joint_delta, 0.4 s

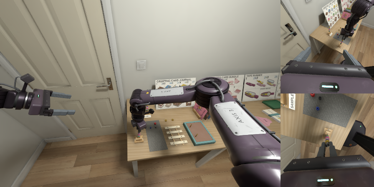R joints 94 17 -111 90 -71 4 52, 477 -48 151, 0 0 -100, -93 -36 0, 13. L joints 52 86 -32 111 -62 31 -116, 497 277 420, 39 -68 -62, -88 -47 -5, 110. Torso joints 815. Base. Camera 141 -9 738, 77 -11 -63, -14 -99 0

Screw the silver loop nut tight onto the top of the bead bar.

R502502502502499504986487 L508496501497490500500500 T496 B500500500
